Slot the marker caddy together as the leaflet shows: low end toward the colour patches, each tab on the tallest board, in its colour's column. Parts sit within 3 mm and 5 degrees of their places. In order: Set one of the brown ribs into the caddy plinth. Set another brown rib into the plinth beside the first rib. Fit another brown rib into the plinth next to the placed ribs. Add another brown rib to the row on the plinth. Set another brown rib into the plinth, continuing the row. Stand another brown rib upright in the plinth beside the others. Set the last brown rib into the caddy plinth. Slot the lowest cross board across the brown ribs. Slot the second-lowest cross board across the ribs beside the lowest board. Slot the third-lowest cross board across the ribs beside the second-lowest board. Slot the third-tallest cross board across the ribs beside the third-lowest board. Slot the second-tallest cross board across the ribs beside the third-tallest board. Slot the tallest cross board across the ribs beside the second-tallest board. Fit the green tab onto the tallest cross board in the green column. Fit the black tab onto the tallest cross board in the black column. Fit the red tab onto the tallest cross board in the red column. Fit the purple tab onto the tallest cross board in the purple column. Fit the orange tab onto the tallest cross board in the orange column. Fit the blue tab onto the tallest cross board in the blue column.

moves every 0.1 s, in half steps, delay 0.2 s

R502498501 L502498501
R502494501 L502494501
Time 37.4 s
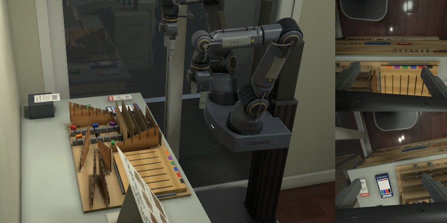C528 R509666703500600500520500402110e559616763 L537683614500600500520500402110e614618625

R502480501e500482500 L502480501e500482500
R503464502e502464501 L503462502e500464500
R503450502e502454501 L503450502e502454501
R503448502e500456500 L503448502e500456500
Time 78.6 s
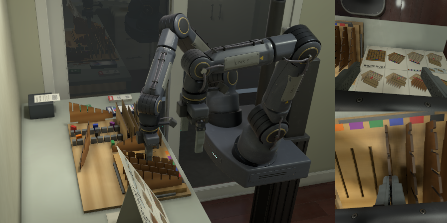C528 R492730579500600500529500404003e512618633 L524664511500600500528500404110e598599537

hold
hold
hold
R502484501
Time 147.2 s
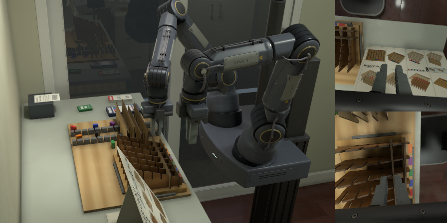C528 R497710598499600500596501528013e510613663 L523664511500600500528500404014e597598538

R451500625
R453500623
R450500627
R452500621
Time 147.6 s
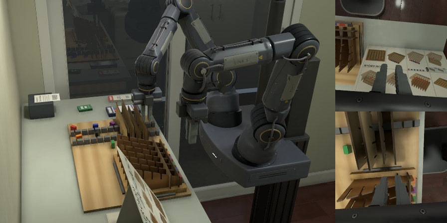C528 R486710624500600500596500528013e518610680 L523664511500600500528500404014e597598538

R454502615e523504544
R460510601
R470532576
R483550543
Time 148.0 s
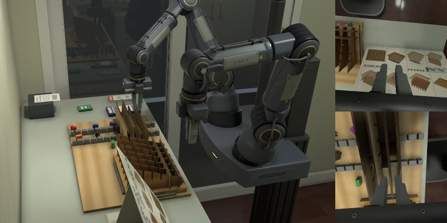C528 R476711649500600500596500528013e525609692 L523664511500600500528500404014e597598538

R495550519
R499538507
R503518500
R503506500500500500500
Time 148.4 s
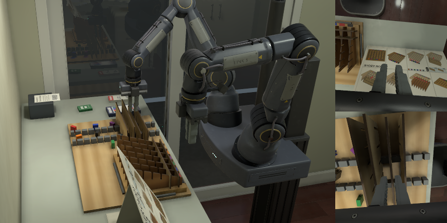C528 R472720658500600500596500528013e522613695 L523664511500600500528500404014e597598538

hold
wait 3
R502498497
hold
hold
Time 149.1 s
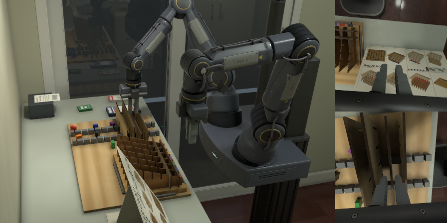C528 R472722658500600500596500528013e520614695 L523664511500600500528500404014e597598538

hold
R502508501
R502520501
R503536500
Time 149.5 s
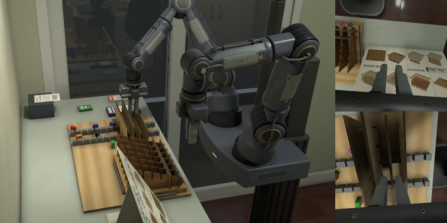C528 R473722657500600500596500528013e520614695 L523664511500600500528500404014e597598538

R503546500
R503540502
R502528501
R503512500
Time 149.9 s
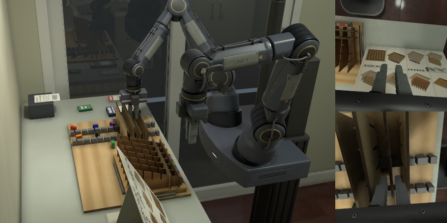C528 R473730657500600500596500528013e516617695 L523664511500600500528500404014e597598538

hold
hold
R502498501500500500487
hold
hold
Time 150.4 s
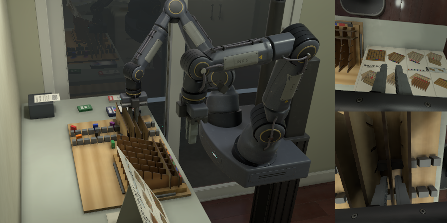C528 R473733657500600500596500528013e514618695 L523664511500600500528500404014e597598538

hold
hold
hold
hold
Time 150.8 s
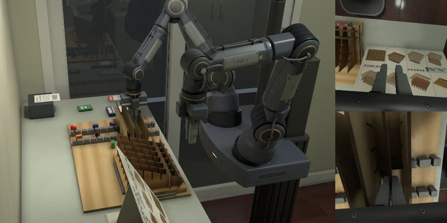C528 R473733657500600500596500528003e514618695 L523664511500600500528500404014e597598538

hold
R502484501
R502466501
R502436501
R502414497
R507406485
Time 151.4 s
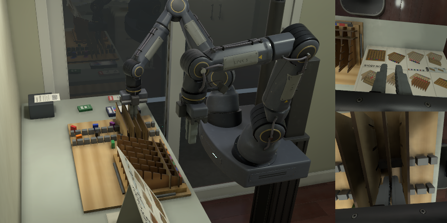C528 R473728657500600500596500528003e516617695 L523664511500600500528500404014e597598538

R511416468
R517442440
R526470413
R533486391
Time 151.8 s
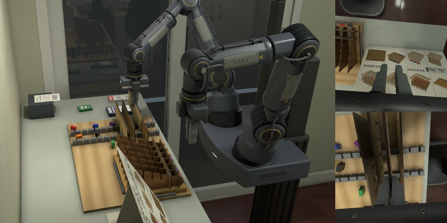C528 R474710653500600500596500528003e526609694 L523664511500600500528500404014e597598538

R538494382
R539500380
R538500379e448518443
R537498376
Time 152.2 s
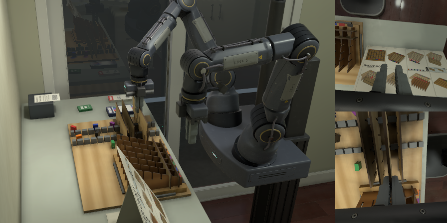C528 R481707630500600500596500528003e521609686 L523664511500600500528500404014e597598538

R536498381
R536498381
R536500388
R529500406
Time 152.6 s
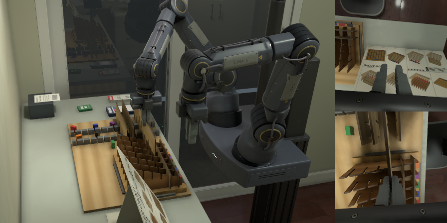C528 R488707604500600500596500528003e512613672 L523664511500600500528500404014e597598538

R522504428
R514512460
R508518483
R502512497
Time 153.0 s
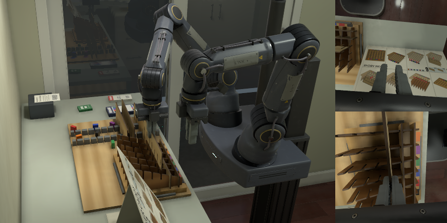C528 R494709585500600500596500528003e506617655 L523664511500600500528500404014e597598538

R502504501498500499500
hold
hold
hold
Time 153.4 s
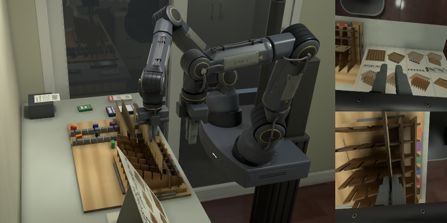C528 R494711584500600500596500528003e506617654 L523664511500600500528500404014e597598538

hold
hold
R502498504
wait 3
R502504501
R499510502
R499520502
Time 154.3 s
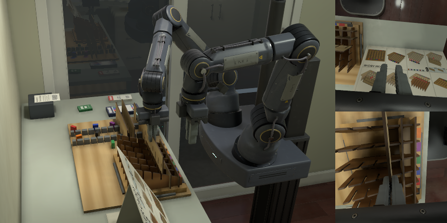C528 R494711584501600499596500528003e506617654 L523664511500600500528500404014e597598538

R500532503
R503538502
R502538501
R502536501
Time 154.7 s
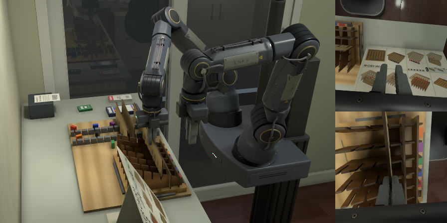C528 R494715584501600500596500528003e504619653 L523664511500600500528500404014e597598538

R500538503
R502534501499500502500
R503528502
R503520502e489514494
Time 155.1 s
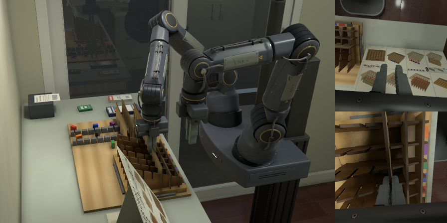C528 R494724584501600500596500528003e502622650 L523664511500600500528500404014e597598538

R502512501500500500510
hold
hold
hold
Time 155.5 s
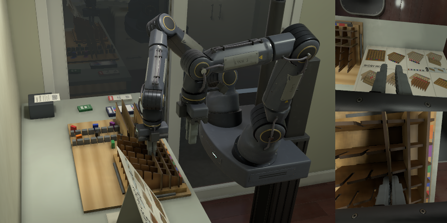C528 R494728584500600500596500528003e500624648 L523664511500600500528500404014e597598538

R500498503
hold
hold
hold
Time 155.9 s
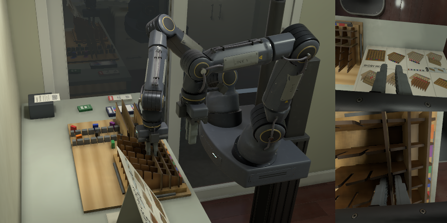C528 R494729584500600499596500528013e500625648 L523664511500600500528500404014e597598538

R502484501
R502468501
R502450501
R501442508500500500503
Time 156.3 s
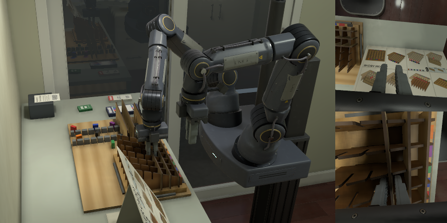C528 R494727584500600499596500528013e501623650 L523664511500600500528500404014e597598538

R497454526
R491476549
R485490583
R481496607
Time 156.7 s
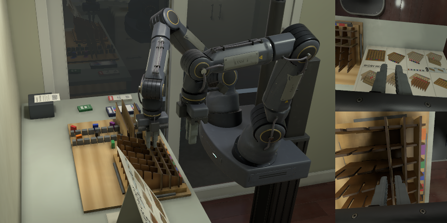C528 R494717586500600499596500528013e504619654 L523664511500600500528500404014e597598538

R477500628
R478500631
R478498631
R476498629
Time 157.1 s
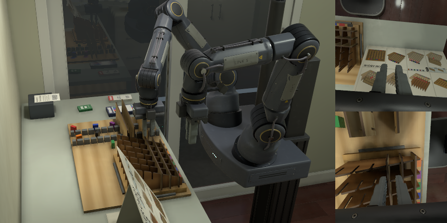C528 R489716607500600499596500528016e509615670 L523664511500600500528500404014e597598538

R476500629502500501500
R477500628e548490562
R478504623
R481510610
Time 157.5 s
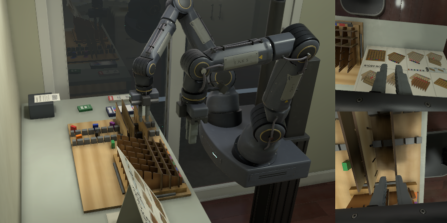C528 R484716634500600499596500528016e519610686 L523664511500600500528500404014e597598538

R486520581
R491524549
R497516523
hold
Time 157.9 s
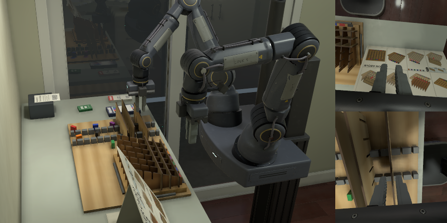C528 R480719658500600499596500528016e526610696 L523664511500600500528500404014e597598538

R503500500
hold
hold
hold
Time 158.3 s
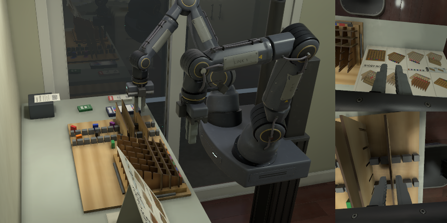C528 R479721660500600500596500528016e526610696 L523664511500600500528500404014e597598538

hold
R501498498
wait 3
R503506500
R503516500
R503530500
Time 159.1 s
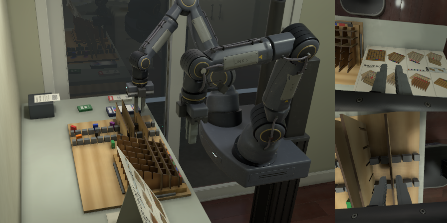C528 R479721659500600500596500528016e525611696 L523664511500600500528500404014e597598538

R502538501
R502534501
R502522501
R503508500
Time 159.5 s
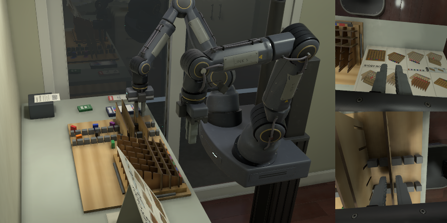C528 R479728659500600500596500528016e522613696 L523664511500600500528500404014e597598538

R503502500
hold
R502500501501500498484
hold
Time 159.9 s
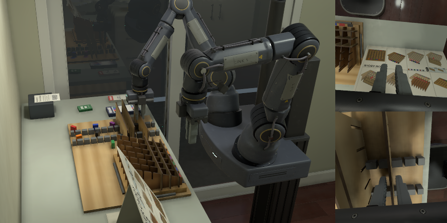C528 R479730659500600500596500528016e519614696 L523664511500600500528500404014e597598538

R503498500
hold
hold
hold
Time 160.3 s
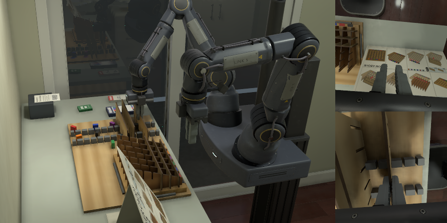C528 R479730659501600500596499528003e519615696 L523664511500600500528500404014e597598538

R502484501
R502466501
R503436500
R502410494
R503390477
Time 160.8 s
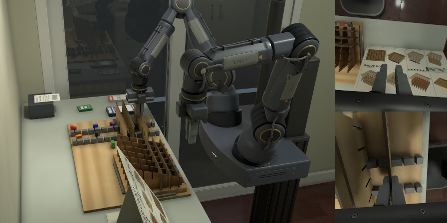C528 R479725659501600500596499528003e524611696 L523664511500600500528500404014e597598538

R506386451
R509404418
R512428389500500500500
R511458373
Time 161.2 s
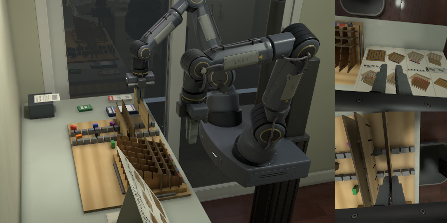C528 R480706654500600500596500528003e533606694 L523664511500600500528500404014e597598538

R514482368
R515494366e424526447
R515498363
R513500365
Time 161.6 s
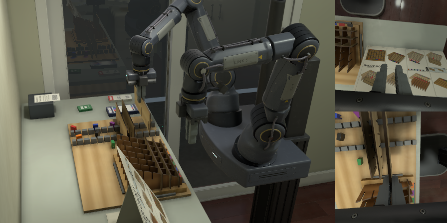C528 R482695629500600501596500528003e526606686 L523664511500600500528500404014e596598538

R514506368
R513524378
R512542392
R508544422
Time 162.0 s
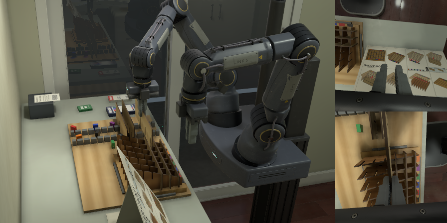C528 R485696600500600501596500528003e511612669 L523664511500600500528500404014e597598538

R506536451
R502518481
hold
hold
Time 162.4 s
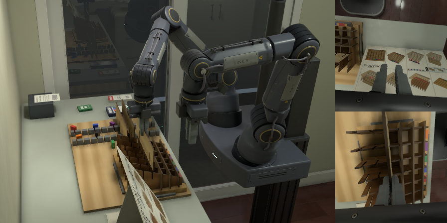C528 R487705581500600501596500528003e504619653 L523664511500600500528500404014e597598538

hold
hold
hold
R502498504
R501498506
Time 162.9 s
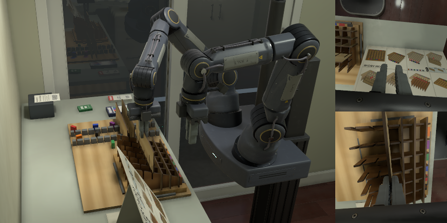C528 R487705581500600500596500528003e504619653 L523664511500600500528500404014e597598538

hold
hold
hold
R502502501
R502508501
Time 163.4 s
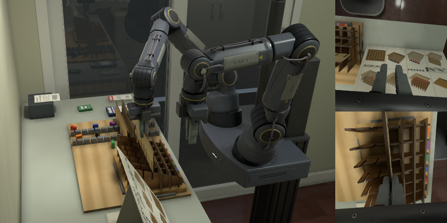C528 R486705582500600500596500528003e504619653 L523664511500600500528500404014e597598538

R500520503
R500530503
R500536503
R503536502
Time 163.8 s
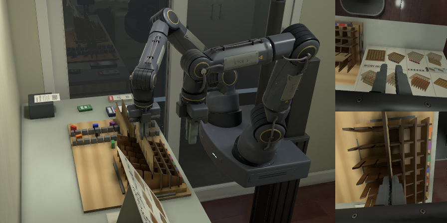C528 R486708582500600500596500528003e503620653 L523664511500600500528500404014e597598538

R503536502
R502536501
R502536501e484520495
R502534501
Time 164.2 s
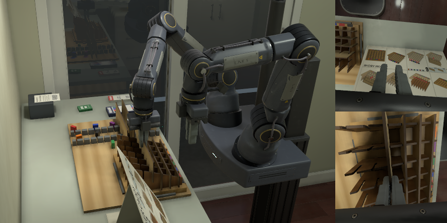C528 R486716582500600500596500528003e501623651 L523664511500600500528500404014e597598538

R502530501
R500526503
R503518502499500502500
R503512502499500502510
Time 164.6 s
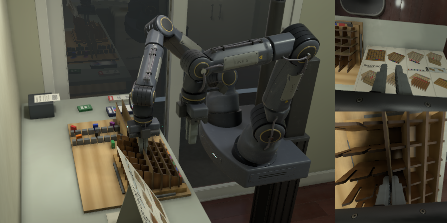C528 R486724582500600500596500528003e498627649 L523664511500600500528500404014e597598538

hold
hold
hold
hold
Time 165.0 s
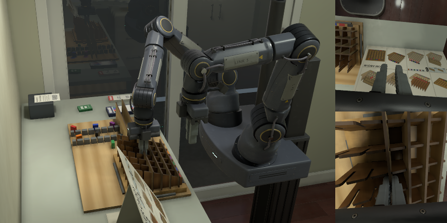C528 R486725582499600500596501528005e498627649 L523664511500600500528500404014e597598538

hold
hold
hold
hold
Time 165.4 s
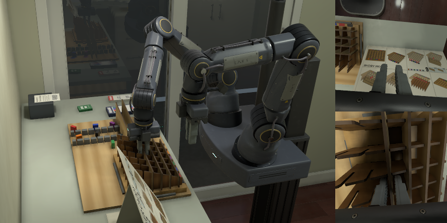C528 R487726582499600500596501528013e498627649 L523664511500600500528500404014e597598538

R500484503
R500468503
R500450503
R501440506
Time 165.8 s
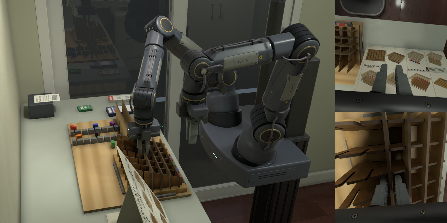C528 R486724582499600500596500528013e498627649 L523664511500600500528500404014e597598538

R493452522
R485476544
R474492574
R464496599
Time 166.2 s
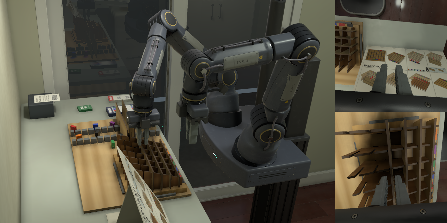C528 R485714585499600500596501528013e501622653 L523664511500600500528500404014e597598538

R459498616
R459498618e518492583
R458500617
R455500620
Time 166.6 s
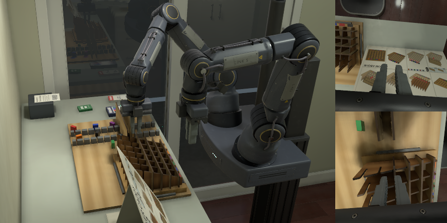C528 R476713609500600500596501528013e505618672 L523664511500600500528500404014e597598538

R456498619
R458498620
R459500618
R461500610
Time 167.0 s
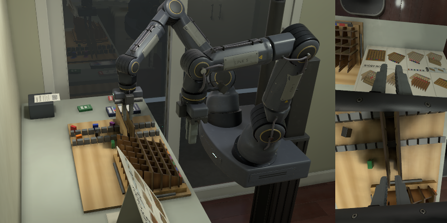C528 R468713631500600500596500528013e510617683 L523664511500600500528500404014e597598538

R469504583
R478510559
R491520531
R498524512
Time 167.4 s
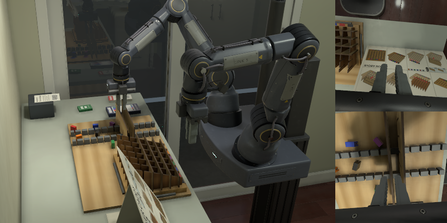C528 R460714651500600500596500528013e514617693 L523664511500600500528500404014e597598538

R502516501
hold
hold
hold
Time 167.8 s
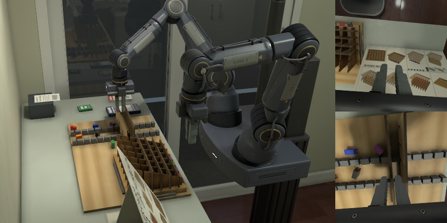C528 R459718654500600500596500528013e513619694 L523664511500600500528500404014e597598538

hold
hold
R502500497
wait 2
R502498501
hold
